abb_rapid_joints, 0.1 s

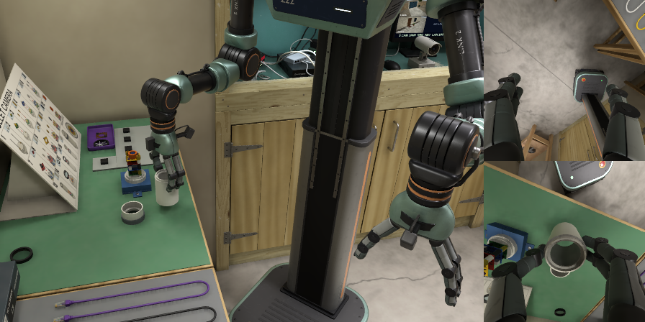R joints -10 4 106 3 -96 -72, 366 -255 932, 0 -1 -100, 29 96 -1, 49, tips 0 -33 145, 12 33 146, -12 33 146. L joints 18 27 96 29 -114 93, 490 383 1088, 0 0 -100, 0 -100 0, 126, tips 0 75 145, 12 -74 147, -12 -74 147. Torso joints 931. Base. Camera 1090 475 1627, -70 -48 -53, -58 82 3
T_ROB_R: MoveAbsJ [-9.6,3.7,106.4,3.3,-96.4,-72.3], vmax, fine, tool0;
T_ROB_R: g_MoveTo 49.3;
T_ROB_R: Set_thumb [0.0,-33.1,144.7];
T_ROB_R: Set_index [11.5,33.3,146.1];
T_ROB_R: Set_middle [-11.5,33.5,146.2];
T_ROB_L: MoveAbsJ [18.4,27.3,96.4,28.5,-114.1,93.2], vmax, fine, tool0;
T_ROB_L: g_MoveTo 126.1;
T_ROB_L: Set_thumb [0.0,75.1,145.4];
T_ROB_L: Set_index [11.5,-74.1,146.5];
T_ROB_L: Set_middle [-11.5,-74.1,146.5];
Set_torso [930.6];
Set_base [0.0,0.0,0.0];

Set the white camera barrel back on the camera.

T_ROB_R: MoveAbsJ [-9.1,8.6,113.3,8.6,-103.7,-80.4], vmax, fine, tool0;
T_ROB_R: g_MoveTo 34.6;
T_ROB_R: Set_thumb [0.0,-1.6,133.0];
T_ROB_R: Set_index [11.5,6.5,139.1];
T_ROB_R: Set_middle [-11.5,6.6,139.2];
T_ROB_L: MoveAbsJ [18.4,27.3,96.5,28.5,-114.1,93.2], vmax, fine, tool0;
Set_base [-0.1,0.1,0.0];
